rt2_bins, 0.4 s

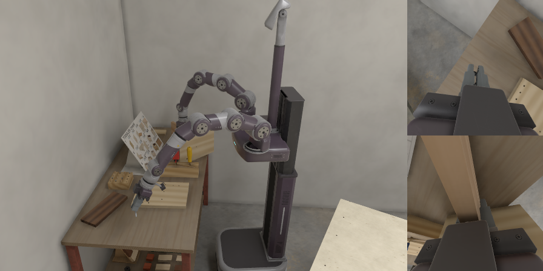R 434 -418 884, -4 6 -100, -79 -61 0, 22. L 656 392 935, 48 16 -86, 30 -95 -1, 8. Base. Camera 386 1584 1908, -4 -89 -45, -100 4 0

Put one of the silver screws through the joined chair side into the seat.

0 131 132 128 129 127 125 255 128 128 128 128 128 128 255 121 121 131
